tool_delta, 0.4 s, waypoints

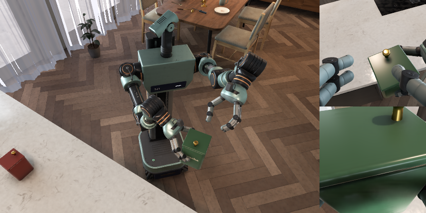R 130 751 473, 69 51 -52, -60 0 -80, 87, tips 0 -52 147, 12 53 148, -12 53 147. L 202 595 481, -52 60 -61, -66 17 73, 50, tips 0 34 146, 12 -33 146, -12 -33 146. Camera 1073, 0 73 68, 100 0 0

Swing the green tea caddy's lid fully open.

R527483522509500496486t500523498i500492502m500483500 L492501523501501500501t500500500i500500500m500500500
